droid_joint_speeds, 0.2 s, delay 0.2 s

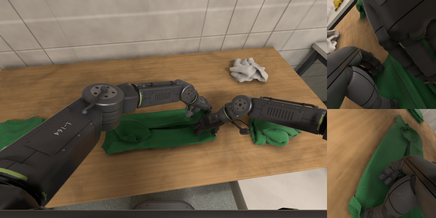R joints 63 55 -97 97 109 -43 -71, 423 -180 816, 0 0 -100, -6 100 0, 53, tips 13 7 105, 18 72 105, 3 72 105, -11 71 102, -23 72 93. L joints 69 -6 -105 49 102 -33 -31, 517 -167 815, 0 0 -100, -21 98 0, 54, tips 13 -6 104, 18 -72 105, 3 -73 105, -11 -72 102, -23 -72 93. Torso joints 765. Base. Head 0 55. Camera 125 -2 1424, 57 0 -82, 0 -100 0

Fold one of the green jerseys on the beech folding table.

[0.00, -0.01, 0.00, 0.00, 0.00, 0.00, 0.01, 0.85, 0.000, 0.029, -0.003, 0.000, -0.027, -0.005, 0.000, -0.023, 0.001, 0.000, -0.022, 0.000, 0.001, -0.028, 0.001, 0.00, 0.02, -0.01, 0.04, -0.01, 0.01, 0.02, 0.76, 0.009, -0.117, -0.025, -0.005, 0.066, -0.005, 0.000, 0.036, -0.001, 0.000, 0.005, 0.000, 0.000, 0.000, 0.000, -0.001, 0.000, 0.000, 0.00, 0.00, 0.00]
